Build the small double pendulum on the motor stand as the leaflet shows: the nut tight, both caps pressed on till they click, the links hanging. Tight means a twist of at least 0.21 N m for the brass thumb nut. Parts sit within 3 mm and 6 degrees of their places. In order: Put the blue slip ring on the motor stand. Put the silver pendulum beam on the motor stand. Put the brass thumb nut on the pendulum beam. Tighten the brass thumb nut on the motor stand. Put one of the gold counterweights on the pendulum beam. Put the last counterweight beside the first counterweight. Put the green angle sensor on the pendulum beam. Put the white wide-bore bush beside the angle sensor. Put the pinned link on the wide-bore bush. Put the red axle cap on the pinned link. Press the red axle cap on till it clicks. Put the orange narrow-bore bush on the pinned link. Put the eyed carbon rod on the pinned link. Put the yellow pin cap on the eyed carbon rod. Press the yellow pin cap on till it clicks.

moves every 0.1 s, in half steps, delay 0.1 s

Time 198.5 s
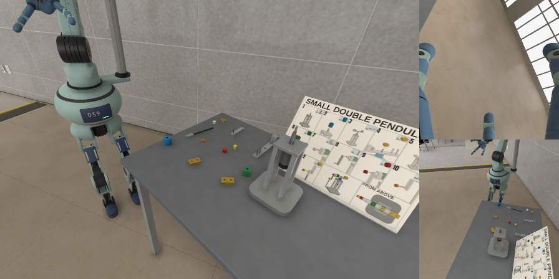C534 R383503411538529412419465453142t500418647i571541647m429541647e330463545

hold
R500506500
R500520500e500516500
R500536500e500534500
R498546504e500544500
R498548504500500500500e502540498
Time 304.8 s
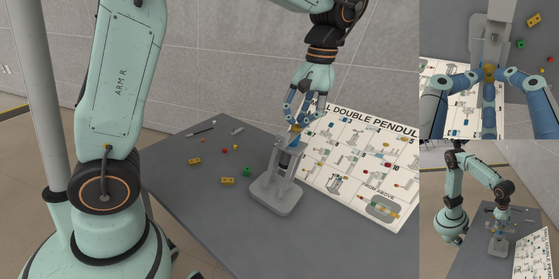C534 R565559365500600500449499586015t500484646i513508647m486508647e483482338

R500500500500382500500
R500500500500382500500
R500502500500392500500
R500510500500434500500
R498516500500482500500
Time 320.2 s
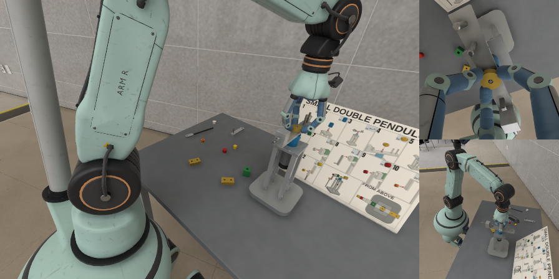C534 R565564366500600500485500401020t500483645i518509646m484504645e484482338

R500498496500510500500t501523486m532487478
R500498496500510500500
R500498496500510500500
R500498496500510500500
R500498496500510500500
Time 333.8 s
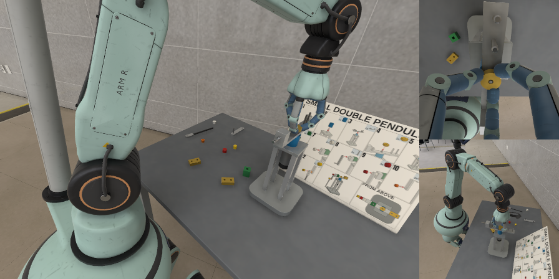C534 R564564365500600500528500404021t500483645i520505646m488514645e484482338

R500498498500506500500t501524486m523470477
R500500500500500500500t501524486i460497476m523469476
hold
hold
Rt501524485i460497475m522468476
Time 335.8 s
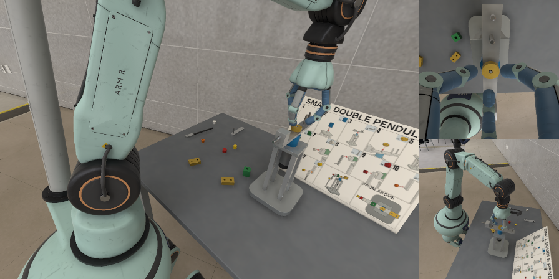C534 R564556365500600500526500403036t500474646i523513646m477513647e482482338

hold
hold
hold
Rt500498501i502501501m499501501
Rt500486505i512508504m488507504
Rt500470506i529518505m471517505
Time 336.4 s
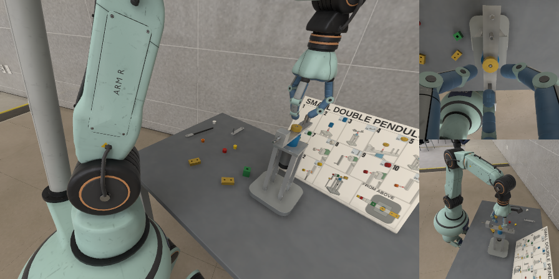C534 R564553365500600500526500403038t500473647i523513647m477513647e482482338

Rt500454501i538523501m461523501
Rt500459496i538522496m462522496
Rt500474495
Rt500486496m488507496
hold
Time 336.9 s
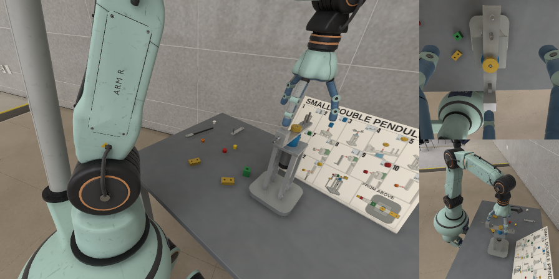C534 R564553365500600500526500403142t500421648i569540647m431540648e482482338

hold
Rt500499500
R492496502502500498500t500513501i491494500m509495500
R478486510504502494500t500514500i490494500m511494500
R458478520506504488500i490494500m510494500
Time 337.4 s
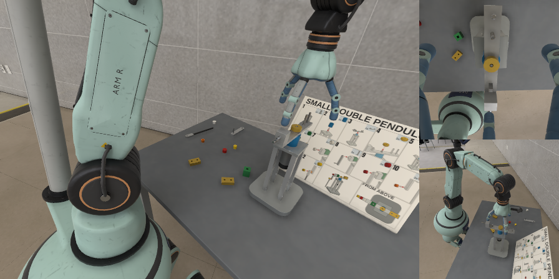C534 R563552366501600501526501403137t500423647i566538647m434538647e481481337

R434474528510508482500t500507499i491495499m509495499
R416480532512510480500t500506500i490494500m510495500
R404494533516512480500t500506500i490494500m510494500
R400516531518512484500t500506500i489494500m510494500
R400540529516510492500t500507500i490494500m510494500
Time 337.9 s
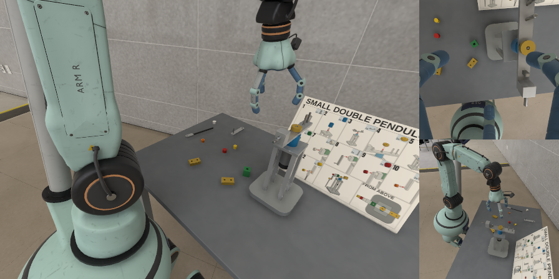C534 R543548374519598511518508402105t500436647i551530647m449530647e458476328

R408562525512508498500t500507500i490494500m510494500
R420580522508506504500t500508500i490494497m510494497
R434594518504506508500t500509500i490494494m510494494
R452606512502506508500t500509500i490494490m510494490
R472614506500506510500t500509500i490494489m510495489
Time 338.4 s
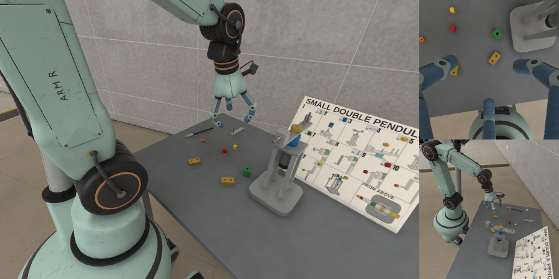C534 R521569380520596517510515402073t500448647i535520643m465520643e447476316

R488616498496506512500t500512494i496498494m504498494
R502614490494506510500t500512490i497498495m503498495
R512612482492508510500t500512488
R516602478492508510500t500509494i497498498m503498498
R516582478494506508500t500509500i490494495m510494495
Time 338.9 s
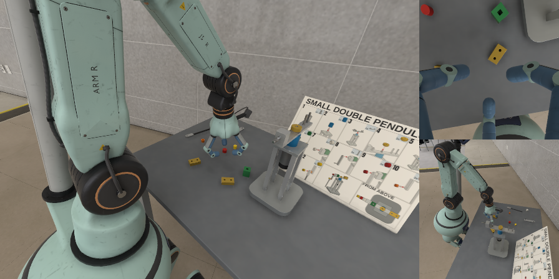C534 R520600378511599510502510401049t500466636i528516633m472516633e463477329

R512564478494504504500t500498503i500501500m500501500
R510544482496502502500t500499497i502502501m498501501
R506528488498502502500t500498496i505503502m495503502
R502512494
Rt500500498
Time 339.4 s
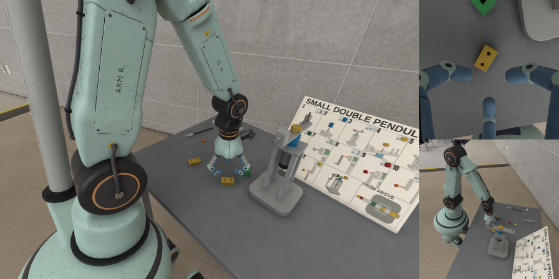C534 R522614373507600506499507400046t500468634i527516632m473515633e476480339

R500500500
hold
R502510502498500502500
R506528506494500506500
R508548510492500510500
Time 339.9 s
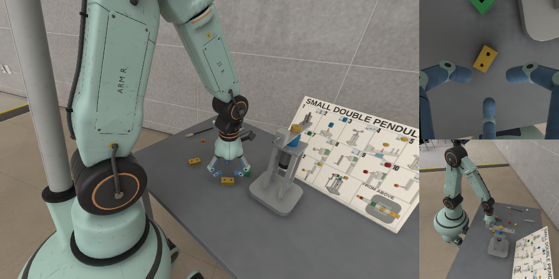C534 R523615373506600505499505400047t500468632i527516632m473516633e477481340

R508566510492500510500
R504568506494500506500
R500556502496500502500
R500536500
R500516500
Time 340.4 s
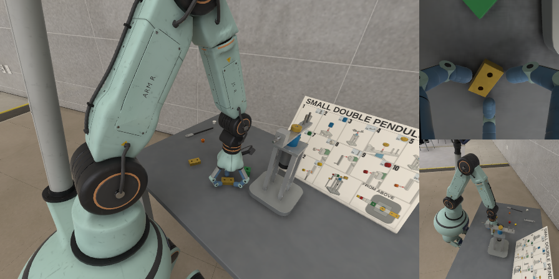C534 R524631375500600499499499400047t500468632i527516632m473516633e492490352

hold
hold
Rt500504500i496498500m504498500
hold
Ri496498500m504498500
Rt500506500i496498500m504497500
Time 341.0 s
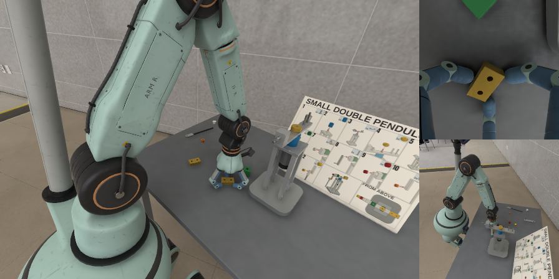C534 R524632375500600499499499400042t500471632i525514632m475514633e493491353

Ri496498500m504497500
Rt500502500i496497500m504497500
Rt500500499i499499499m501499499
Rt500503498i496497497m504497497
Rt500506496i494495495m507495495
Rt500507496i493495495m508495495
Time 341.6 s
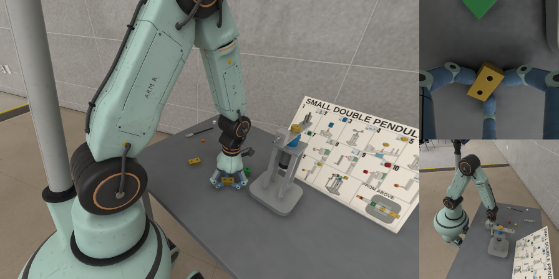C534 R524632375501600499499499400034t500474633i521513632m479513632e493491353

R500490500t500508497i494494497m507494497
R500470500t500508497m504494498
R500446502502486498500i497494499
R504424508506460494500i498494498
R504412514506434488500
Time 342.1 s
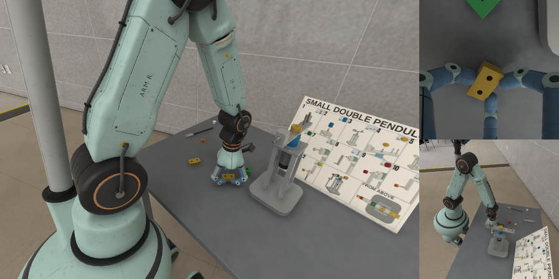C534 R524626375501600500503500400028t500474633i516512631m484512631e488487349

R502408516506416482500m501493497
R500410514504404480500
R500416512502404478500
R506418512498402478500
R512420510494404478500i499493498m501493498
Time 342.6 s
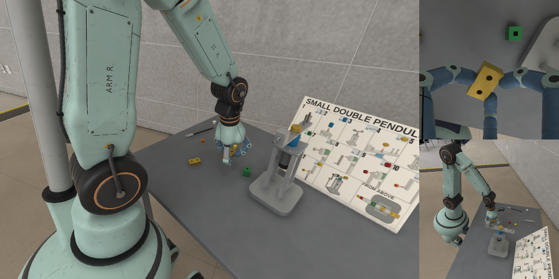C534 R525601379514598511573498432028t500474633i516512631m484512631e468478334

R520420508490406478500
R526422506486408478500
R530426506484412480500
R536424504482412480500t500509495i500493498m500492498
R542424502480414482500
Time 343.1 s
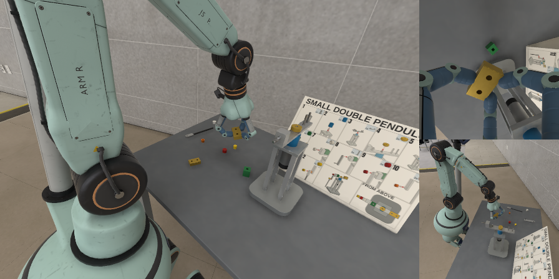C534 R530580382521596517596477513028t500474633i516512631m484511631e457476325

R548426502478414486500
R554432502476414488500
R558438502474414490500
R564442502474414494500
R570448500474414498500
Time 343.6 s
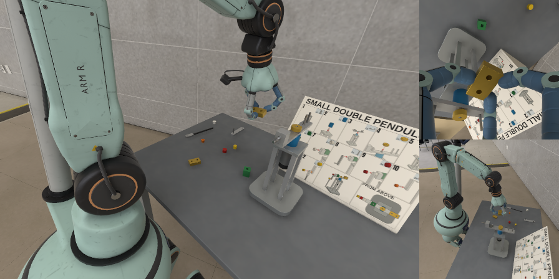C534 R544560382520597515552477582028t500474633i516511631m484511631e460476328

R576458498476414502500
R578468496478414506500
R582476490480414508500
R580486484484414512500
R572496482488420512500
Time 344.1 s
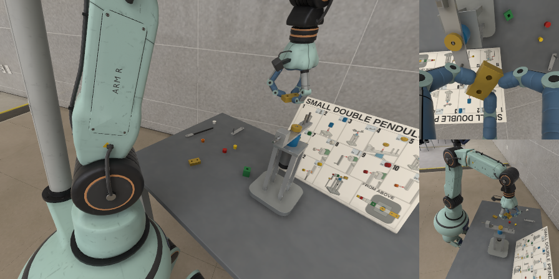C534 R564550381508600505474497597028t500474633i516511631m483511631e481482339

R556510484492436510500
R534522486496456508500
R514530492498478504500
R502528498i501493498m500493498
hold
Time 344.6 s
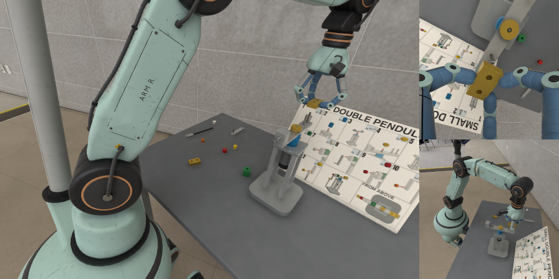C534 R577553377497600500430498572028t500474633i516511631m483511631e498490344

hold
R500500500
hold
R500502502
R496504502
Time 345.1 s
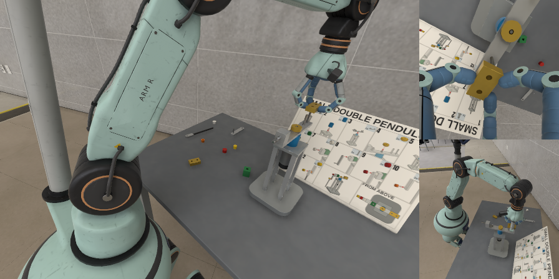C534 R576555377497600500430498572028t500474633i517511631m483511631e497490344

R494508504
R494508504
R494508502t500508496i495496496m505496496
R498506500
R500504500
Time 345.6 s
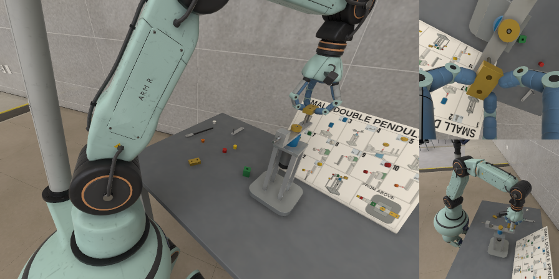C534 R575558378497600500430498572028t500474633i517511631m484511631e496489344

hold
hold
Ri498494498m502494498
hold
hold
R498502500498500502500
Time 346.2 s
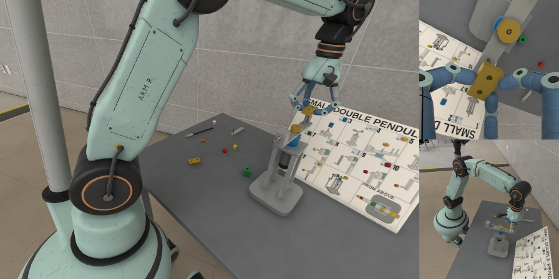C534 R575558378497600500430498572026t500474633i515512630m486512630e496489344

R498504498
R500504500
R500504500
R500504500
R500506500
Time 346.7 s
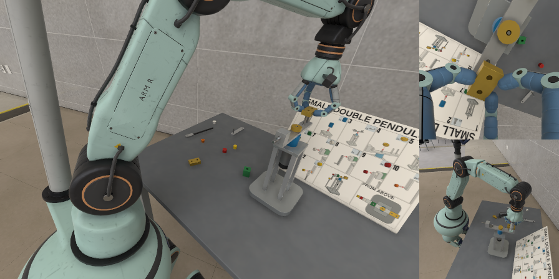C534 R575559378496600499430498572026t500474633i515512630m486512631e497489344

R500510500i499494498m501493497
R500510500
R500510500
R500510500i497495497m503495497
R500510500
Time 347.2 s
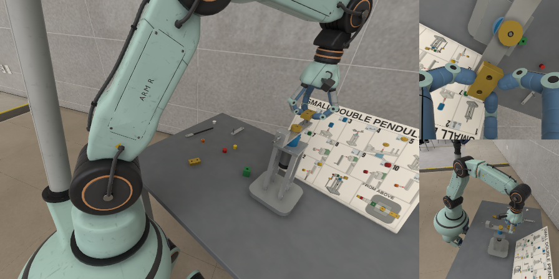C534 R575562377496600499430498572026t500474633i515512630m485511630e497490344

R500510500
R500512500
R500512500
R500510500
R500508500
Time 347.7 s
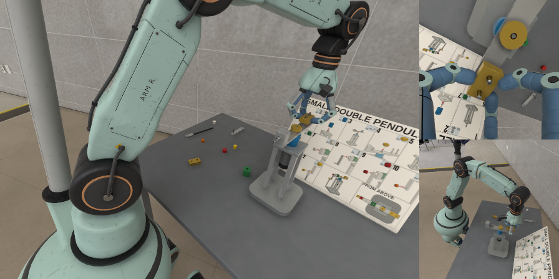C534 R575565378496600499430498572026t500474633i514512630m486512630e498490345

R500508500
R500508500
hold
R500502498
hold
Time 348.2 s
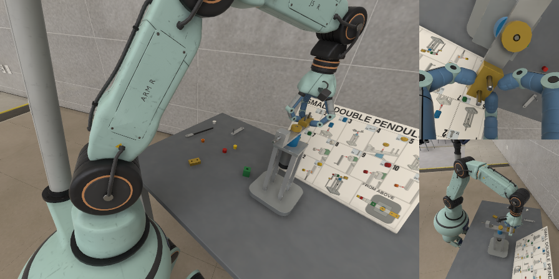C534 R575567378496600499430498572026t500474633i514512630m486512630e498490345

R500500500
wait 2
R500502500t500504498i499497499m501497499
Rt500501500i500499500m500499500
Rt500498500i502501500m498501500
Rt500496500i504502500m496502500
Rt500492501i510505501m490505501
R500500500i512504502m488504502
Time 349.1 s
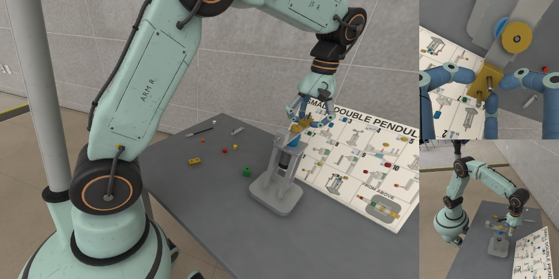C534 R575568377496600499430498572032t500471633i517513630m484513630e498490345

Rt500498500i509502502m491503502
Rm495500501
R500490500t500502499
R500470500
R494448504500502498500t500501500
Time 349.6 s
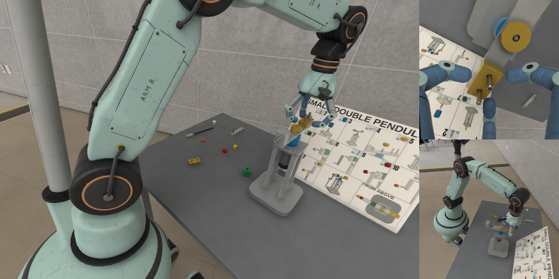C534 R575566377496600499430498572047t500468633i527516632m473516632e498490345

R482430508502504494500
R458432514506506488500
R430452522512512480500
R412478525516516476500
R404502523518516476500
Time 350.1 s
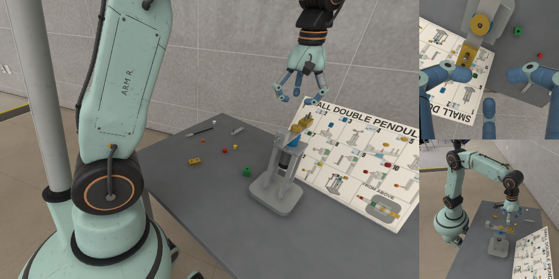C534 R564551382509599505436501577047t500468633i527516632m473515632e484483340

R404524521518514482500
R406546521516514490500
R410564521514512496500
R416576524510510500500
R422582524506510504500
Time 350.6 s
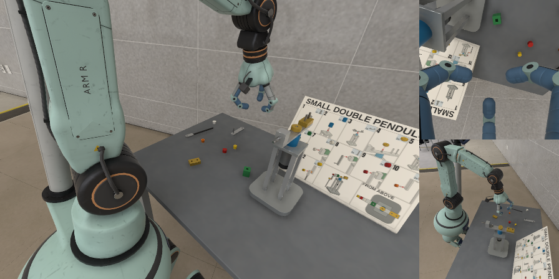C534 R539562388523596517447497584047t500468633i527516632m473515632e459476327

R426586526504508508500
R426590528504508508500
R428590528502508508500
R426590528502506510500
R426586528502506510500
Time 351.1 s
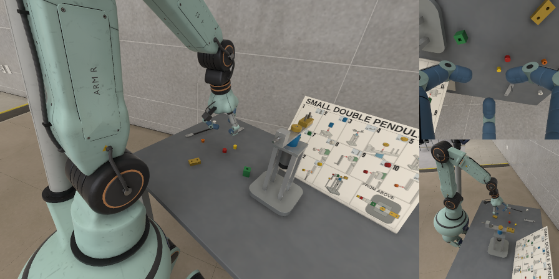C534 R518586395519596518454492589047t500468633i527516632m473515632e461476326

R424584526500506510500
R420580524500504510500
R422574520500502510500
R436558514500502510500
R448544508500502508500
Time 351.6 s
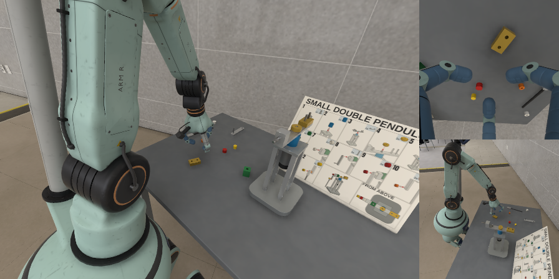C534 R497608401512598517459489590047t500468633i527516632m473515632e469479337

R460534504500500506500
R474520504502500504500
R488510502
R496502500500500502500
hold
